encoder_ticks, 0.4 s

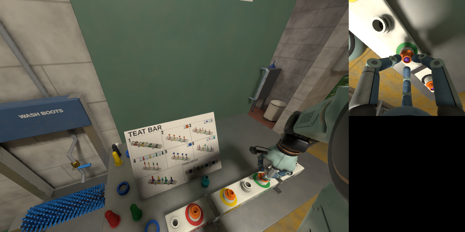R joints 58 -7 125 12 56 3, 179 -270 109, -1 0 -100, 38 -92 0, 27, tips 0 -22 146, 18 11 147, -18 11 146. Torso joints 127. Base. Camera 71 179 574, 77 -29 -56, -36 -93 0
2709,1972,3466,2182,2689,2086,27,0,-22,146,18,11,147,-18,11,146,127,0,0,2048

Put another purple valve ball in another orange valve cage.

2709,1971,3463,2181,2693,2087,34,0,-25,146,22,13,147,-22,13,147,127,0,0,2048
